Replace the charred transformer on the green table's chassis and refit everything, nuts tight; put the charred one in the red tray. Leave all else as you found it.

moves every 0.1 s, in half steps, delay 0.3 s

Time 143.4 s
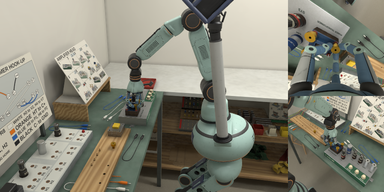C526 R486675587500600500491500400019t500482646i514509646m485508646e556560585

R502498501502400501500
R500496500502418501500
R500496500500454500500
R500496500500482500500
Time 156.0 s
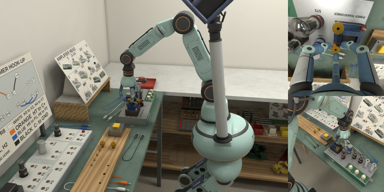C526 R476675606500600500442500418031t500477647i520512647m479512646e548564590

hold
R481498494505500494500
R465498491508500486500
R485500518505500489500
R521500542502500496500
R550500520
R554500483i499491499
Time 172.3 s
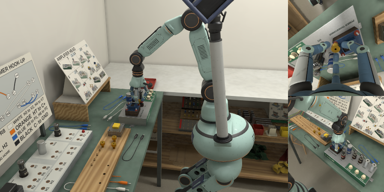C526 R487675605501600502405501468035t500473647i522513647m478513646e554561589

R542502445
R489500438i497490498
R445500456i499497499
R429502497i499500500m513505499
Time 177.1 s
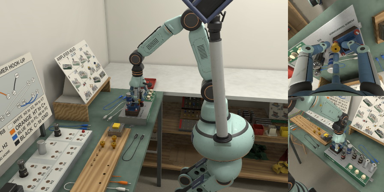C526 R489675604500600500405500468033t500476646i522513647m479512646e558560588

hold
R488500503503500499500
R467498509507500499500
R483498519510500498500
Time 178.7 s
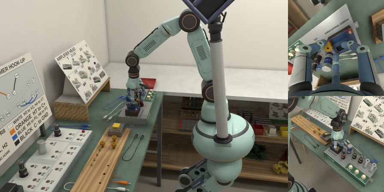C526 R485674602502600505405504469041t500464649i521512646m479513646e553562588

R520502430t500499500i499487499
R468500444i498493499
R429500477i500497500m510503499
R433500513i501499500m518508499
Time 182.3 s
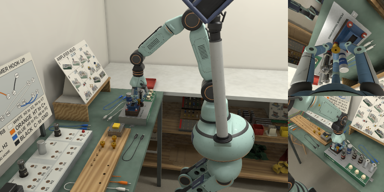C526 R489675604500600500401500516021t500481647i516509647m484509648e558560588

R500500500500414500500
R500498500500414500500
R500496500500432500500
R500494500502460501500
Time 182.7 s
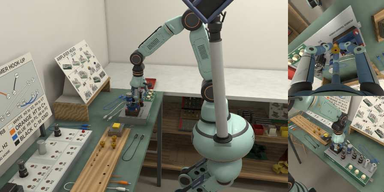C526 R489675604500600500406500466018t500482646i515508646m485508646e558560588

R500496500502482501500
hold
hold
R498486495
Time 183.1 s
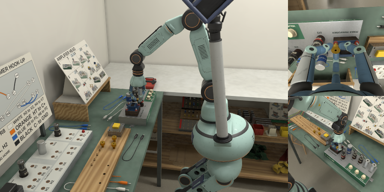C526 R489674604500600500433500425018t500482646i515508646m485508646e558560588

R491474485
R475480458
R456492432
R446498416
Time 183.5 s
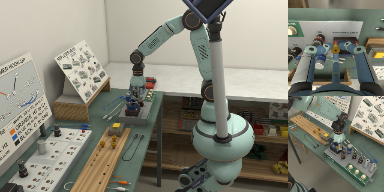C526 R489673603500600500435500424018t500482646i515508646m485508646e559559588

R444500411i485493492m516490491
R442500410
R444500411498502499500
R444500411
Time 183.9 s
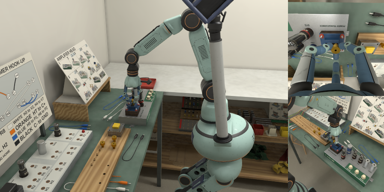C526 R481670590500600501435501424018t500482646i515508646m485508646e555561586

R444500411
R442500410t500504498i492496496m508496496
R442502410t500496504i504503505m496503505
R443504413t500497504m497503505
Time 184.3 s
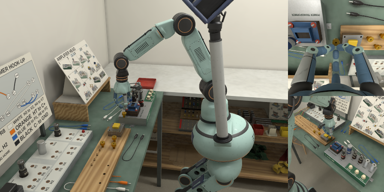C526 R468670571501600501435501424000t500491642i506503641m494503642e544566581

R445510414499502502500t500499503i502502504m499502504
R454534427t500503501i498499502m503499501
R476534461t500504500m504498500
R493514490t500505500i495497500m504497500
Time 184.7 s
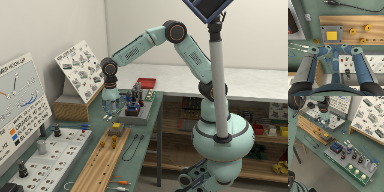C526 R456670551501600501435501424005t500488646i509505645m492504645e532573573

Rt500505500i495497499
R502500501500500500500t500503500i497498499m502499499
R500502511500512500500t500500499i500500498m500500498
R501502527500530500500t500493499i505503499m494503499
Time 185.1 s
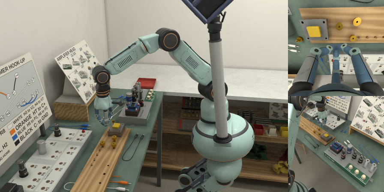C526 R449676541500600501434501425001t500491647i508504648m494504647e526579567

R506500555500556500500t500488499i510506499m489506499
R508502580500580500500t500488500i511506500m489507500
R509504596499596502500m492505500
R509504601499604502500
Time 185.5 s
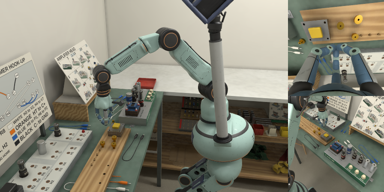C526 R450676545500600501423501436006t500488647i509505647m491505647e527578570

R510504599500604500500
R509508603500606500500
R507528591500594500500
R506552570500576500500
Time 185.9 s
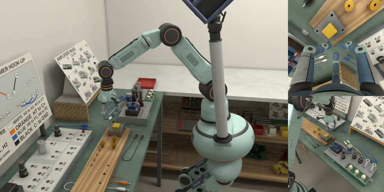C526 R452676566500600500400500504027t500478647i519510647m481511647e530575579

R505558542500546500500
R503550519500518500500
R501530503
R500510500502500501500
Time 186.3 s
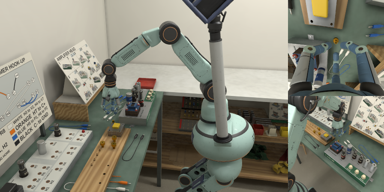C526 R453682582500600500420500559028t500478647i519511647m481511647e529576584

hold
hold
hold
hold
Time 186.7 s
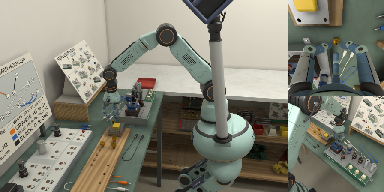C526 R454690585500600500425500566028t500478647i519511647m481511647e526578585

R499500497
R497500497
hold
hold
R500518500
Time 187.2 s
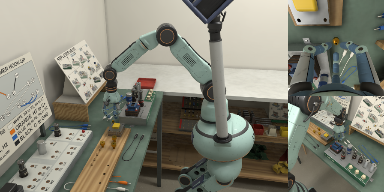C526 R453689585500600500425500566028t500478647i519511647m481511647e526578585

R499536502
R497538501
R498532499
R500518500
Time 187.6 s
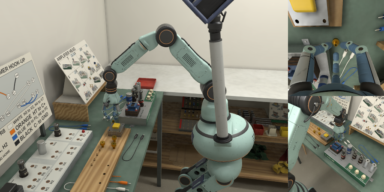C526 R453693585500600500425500566028t500478647i519511647m481511647e524580585

hold
hold
hold
Rt500506500i495498500m504497500
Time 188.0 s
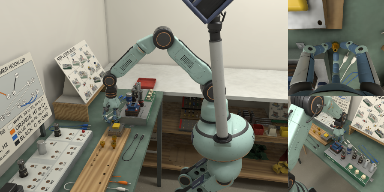C526 R453698585500600500425500566028t500478647i519511647m481511647e522581585

hold
Rt500506500i495497500m505497500
Rt500506500i495497500m505497500
Rt500506500i495497500m505497500
Rt500506500i495497500m505497500
Rt500501500i495497500m503498500
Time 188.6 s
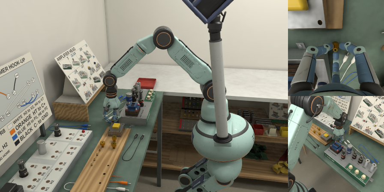C526 R453698585500600500425500566018t500484647i515509647m485509647e522581585

Rt500504498i496498498m504498498
Rt500509495i490494493m510494493
Rt500513493i485491490m516491490
Rt500510495i488493493m513493493
